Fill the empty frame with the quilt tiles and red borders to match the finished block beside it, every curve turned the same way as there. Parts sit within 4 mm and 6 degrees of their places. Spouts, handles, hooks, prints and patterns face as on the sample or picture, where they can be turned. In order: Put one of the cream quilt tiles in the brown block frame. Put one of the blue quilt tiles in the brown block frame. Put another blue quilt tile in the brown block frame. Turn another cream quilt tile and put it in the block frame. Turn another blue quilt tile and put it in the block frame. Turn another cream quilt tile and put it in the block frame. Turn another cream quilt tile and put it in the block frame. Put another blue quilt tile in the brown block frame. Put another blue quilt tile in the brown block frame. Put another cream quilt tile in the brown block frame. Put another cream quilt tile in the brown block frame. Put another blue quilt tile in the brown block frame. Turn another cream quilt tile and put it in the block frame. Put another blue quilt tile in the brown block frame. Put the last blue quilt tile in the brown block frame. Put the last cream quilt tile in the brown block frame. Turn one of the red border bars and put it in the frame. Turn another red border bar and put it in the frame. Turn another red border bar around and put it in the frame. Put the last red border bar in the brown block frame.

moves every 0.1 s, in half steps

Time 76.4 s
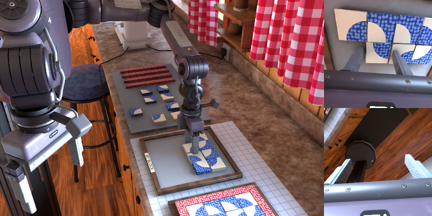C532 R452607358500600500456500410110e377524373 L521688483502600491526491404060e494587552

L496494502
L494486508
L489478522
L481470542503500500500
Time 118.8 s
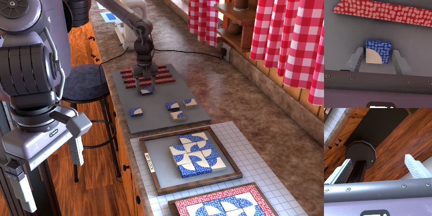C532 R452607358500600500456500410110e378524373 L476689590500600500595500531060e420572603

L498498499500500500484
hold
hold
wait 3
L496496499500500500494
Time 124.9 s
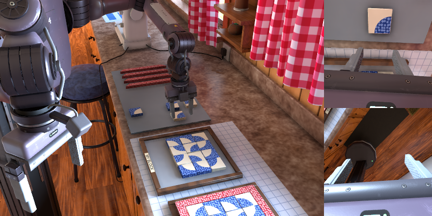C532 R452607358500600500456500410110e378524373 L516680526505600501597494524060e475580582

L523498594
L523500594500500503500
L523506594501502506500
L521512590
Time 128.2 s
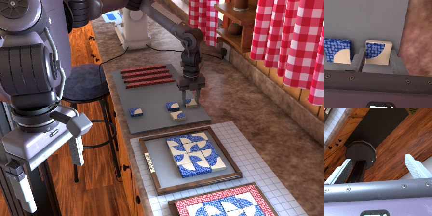C532 R452607358500600500456500410110e378524373 L525690562500600500597500522049e468581588

L496486499
L497474495500502500500
L495462481500508500500
L491454464500514500500
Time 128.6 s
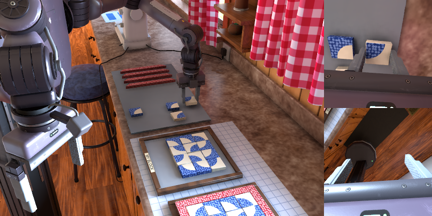C532 R452607358500600500456500410110e378524373 L525685560500600500598500520049e466580589

L486458442500522500500
L481470422500530500500
L479484410502536501500e536496475
L480494405500538500500e547496466
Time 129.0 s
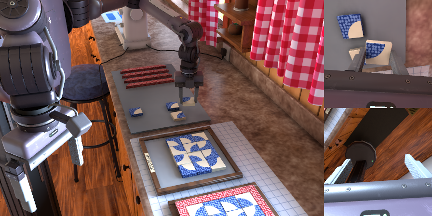C532 R452607358500600500456500410110e378524373 L522679544500600500600500498049e470579587

L480498402500538500500
L478498404500538500500
L477498406499538502500
L477498403499540502500
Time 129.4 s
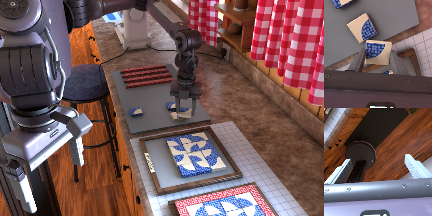C532 R452607358500600500456500410110e378524373 L518679523500600500595500469049e479580578

L478498401500540500500
L478498404498538499500
L480498405498536499500e546502426
L480498405500538500500e545500418
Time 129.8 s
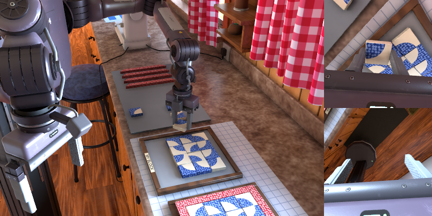C532 R452607358500600500456500410110e378524373 L513679501500600500582500443049e489580565

L480498405500538500500e540500414
L478498404498538499500
L478498404498538499500
L479500407500538500500
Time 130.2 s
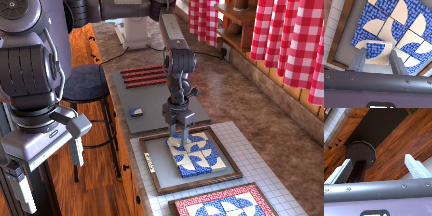C532 R452607358500600500456500410110e377524373 L509679480500600500562500421049e496581547

L479504407500538500500
L480510408500538500500
L482516415500534500500e503508409
L484520429498528499500e498508421
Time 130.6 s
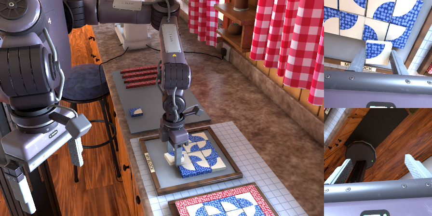C532 R452607358500600500456500410110e377524373 L505681459500600501537501407049e499582526

L488518451497520500500
L492514472497512500500
L496506492498506499500
L499500502
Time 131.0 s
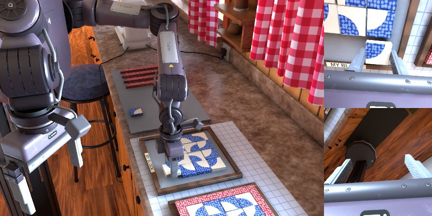C532 R452607358500600500456500410110e377524373 L503685451500600500527500404049e498584519

L500498503500500500500
L499498502
L499500502
L499510504
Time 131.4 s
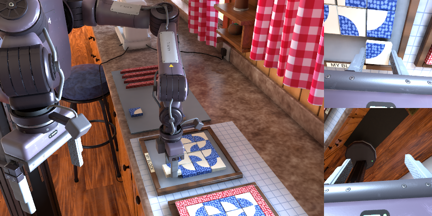C532 R452607358500600500456500410110e377524373 L503685451500600500527500404049e498584518

L501518506
L501520506
L503516505
L502508504
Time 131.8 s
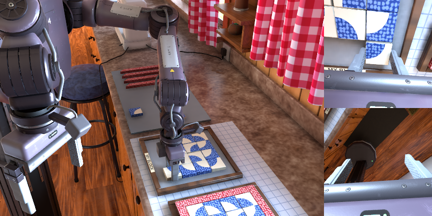C532 R452607358500600500456500410110e377524373 L504689452500600500527500404049e498586518

L500504503
hold
L499502502500498500500
hold
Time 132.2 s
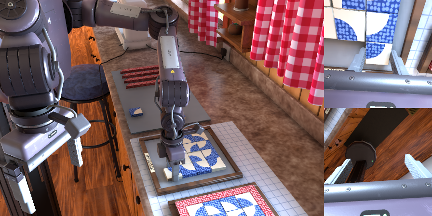C532 R452607358500600500456500410110e377524373 L504689452500600500527500404049e497586518

L499502502500500500500
L499502504500500500511
hold
hold
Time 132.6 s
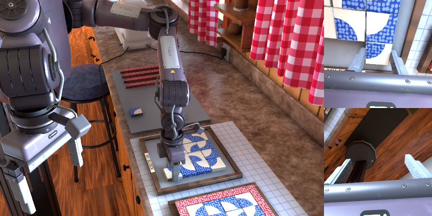C532 R452607358500600500456500410110e377524373 L504689452500600500527500404052e497586518

hold
L499500502
hold
L497496503
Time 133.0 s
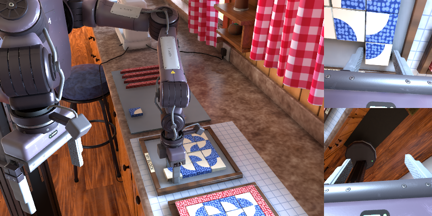C532 R452607358500600500456500410110e377524373 L504690452500600500527500404060e497587517

L499488504
L499478507
L499466523
L500460541500502500500
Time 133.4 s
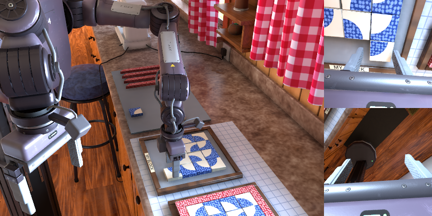C532 R452607358500600500456500410110e377524373 L504684455500600500527500404060e498584520

L500464562
L501474584
L500486597500502500500e495482584
L499496601e489482585
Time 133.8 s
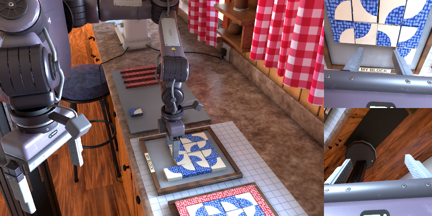C532 R452607358500600500456500410110e377524373 L504679473500600500526500403060e498580537

L500500604
L500500604500502500500
L499498601
L500498604502502501500
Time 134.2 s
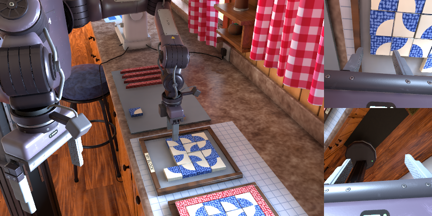C532 R452607358500600500456500410110e377524373 L505680496500600500525500403060e492578558

L498498602
L499500601500502500500
L499500601
L499498601500502500500
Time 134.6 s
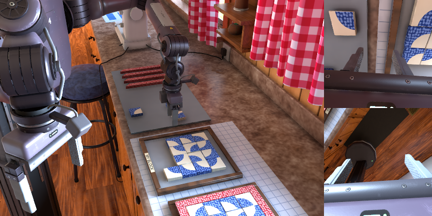C532 R452607358500600500456500410110e377524373 L505680518500600500523500403060e480578577

L499498601
L499500601501502498500
L499504601501502498500
L499508598
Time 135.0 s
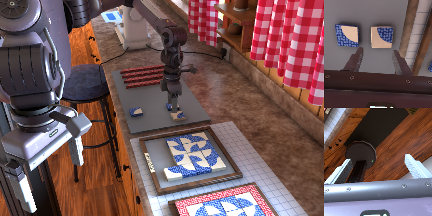C532 R452607358500600500456500410110e378524373 L506680540500600500522500402060e465579591

L498514590500502500500
L499518577
L499516554
L499510533
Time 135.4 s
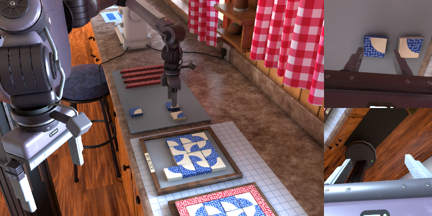C532 R452607358500600500456500410110e378524373 L506684555500600500521500402060e455579596

L500504513
hold
hold
hold
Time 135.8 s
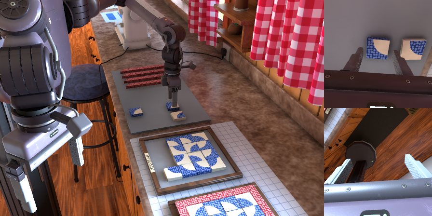C532 R452607358500600500456500410110e378524373 L506684556500600500521500402060e455579596

L497508500
L497518500
L497520500
L498516499
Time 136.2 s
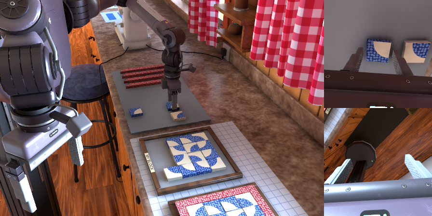C532 R452607358500600500456500410110e378524373 L506688556500600500521500402060e456579596

hold
L496500499
hold
hold
